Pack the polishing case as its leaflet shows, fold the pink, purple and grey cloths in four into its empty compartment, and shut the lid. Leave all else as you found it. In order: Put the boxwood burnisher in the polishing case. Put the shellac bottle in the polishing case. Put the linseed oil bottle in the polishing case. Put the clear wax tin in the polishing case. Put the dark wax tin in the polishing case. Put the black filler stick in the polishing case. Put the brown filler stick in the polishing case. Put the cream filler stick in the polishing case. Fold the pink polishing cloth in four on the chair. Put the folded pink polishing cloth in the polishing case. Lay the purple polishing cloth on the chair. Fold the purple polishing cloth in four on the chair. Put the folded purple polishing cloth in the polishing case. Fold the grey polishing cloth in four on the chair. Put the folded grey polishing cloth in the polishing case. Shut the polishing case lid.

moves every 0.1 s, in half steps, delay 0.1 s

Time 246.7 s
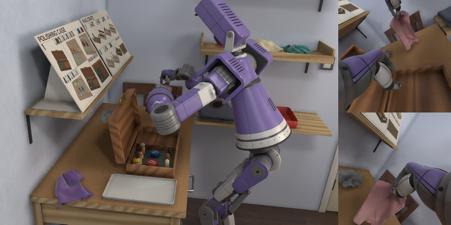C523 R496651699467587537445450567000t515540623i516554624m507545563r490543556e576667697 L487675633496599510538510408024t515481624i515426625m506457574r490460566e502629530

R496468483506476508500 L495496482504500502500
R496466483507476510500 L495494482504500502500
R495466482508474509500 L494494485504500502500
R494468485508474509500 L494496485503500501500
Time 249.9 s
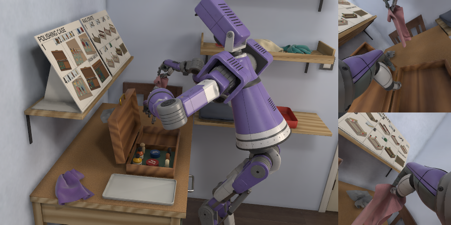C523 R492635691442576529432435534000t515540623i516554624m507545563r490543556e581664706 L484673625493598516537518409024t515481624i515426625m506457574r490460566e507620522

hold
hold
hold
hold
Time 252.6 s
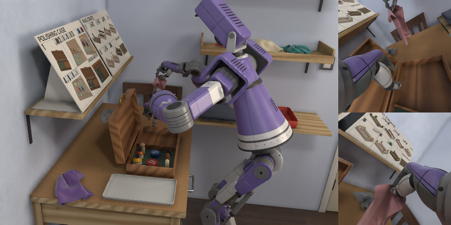C523 R489635677440576524429436529000t515540623i516554624m507545563r490543556e575664697 L487673610492598515545517412024t515481624i515426625m506457574r490460566e521620505

B468521567
B469520565
L499500503 B472517558
B478514547
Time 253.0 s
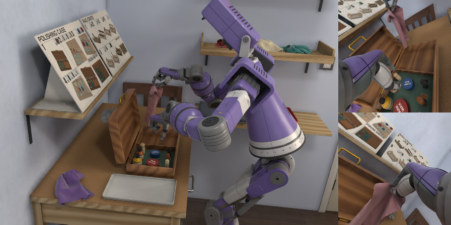C523 R487635640437576512425435514000t515540623i516555624m507545563r490543556e567664677 L498673574489598514561518423024t515481624i515426625m506457574r490460566e552620479

B485510533
B492505516
hold
hold
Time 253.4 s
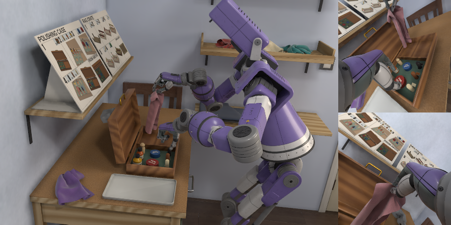C523 R489635625436576507424435508000t515540623i516555624m507545563r490543556e566664671 L505672560488598513567518428024t515481624i515426625m506457574r490460566e563620472

hold
hold
hold
hold
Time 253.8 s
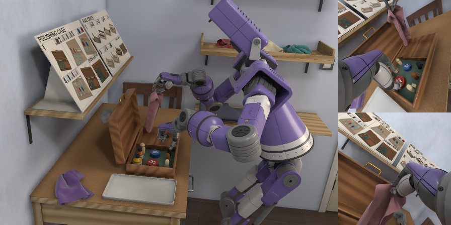C523 R488635626436576507424435508000t515540623i516555624m507545563r490543556e566664671 L504673561488598513567518428024t515481624i515426625m506457574r490460566e562620472

hold
hold
hold
hold
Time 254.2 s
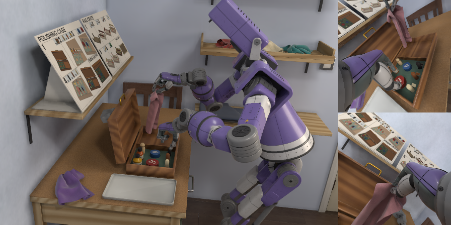C523 R488635625436576507424435508000t515540623i516555624m507545563r490543556e566664671 L504673561488598513567518428024t515481624i515426625m506457574r490460566e562620472

hold
hold
hold
hold
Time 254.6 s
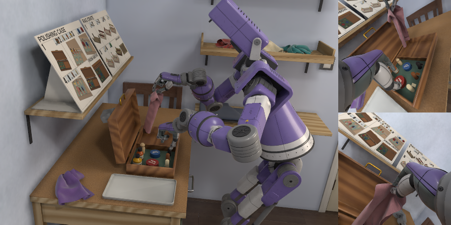C523 R488635625436576507424435508000t515540623i516555624m507545563r490543556e566664671 L504673561488598513567518428024t515481624i515426625m506457574r490460566e562620472

hold
hold
hold
hold
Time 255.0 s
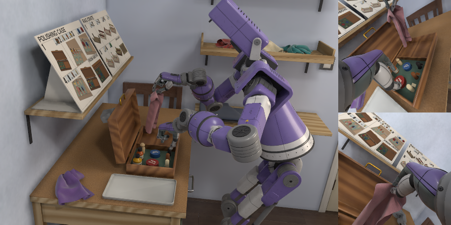C523 R488635625436576507424435508000t515540623i516555624m507545563r490543556e566664671 L504673561488598513567518428024t515481624i515426625m506457574r490460566e562620472

hold
hold
hold
hold
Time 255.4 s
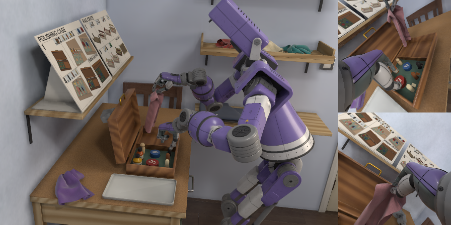C523 R488635625436576507424435508000t515540623i516555624m507545563r490543556e566664671 L504673561488598513567518428024t515481624i515426625m506457574r490460566e562620472

hold
hold
hold
hold
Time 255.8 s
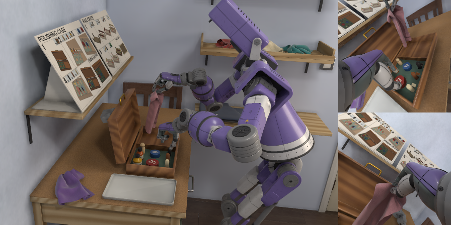C523 R488635625436576507424435508000t515540623i516555624m507545563r490543556e566664671 L504673561488598513567518428024t515481624i515426625m506457574r490460566e562620472

hold
hold
hold
hold
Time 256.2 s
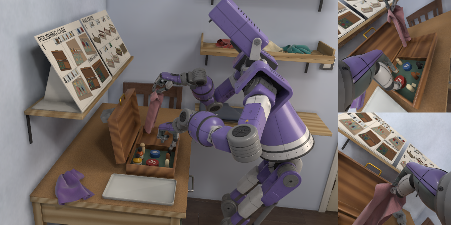C523 R488635625436576507424435508000t515540623i516555624m507545563r490543556e566664671 L504673561488598513567518428024t515481624i515426625m506457574r490460566e562620472

hold
hold
hold
hold
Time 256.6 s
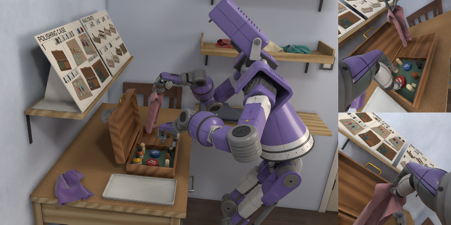C523 R488635625436576507424435508000t515540623i516555624m507545563r490543556e566664671 L504673561488598513567518428024t515481624i515426625m506457574r490460566e562620472

hold
hold
R498506500500500498500
R496512499499500494500
